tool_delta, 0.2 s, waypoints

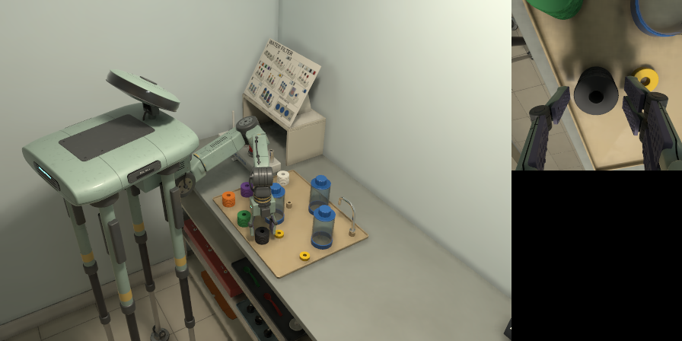R 24 1186 1314, 0 100 0, 96 0 26, 67. Base. Camera 1243, 0 57 82, 100 0 0

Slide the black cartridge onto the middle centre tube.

R500500511500499500479 B500500500
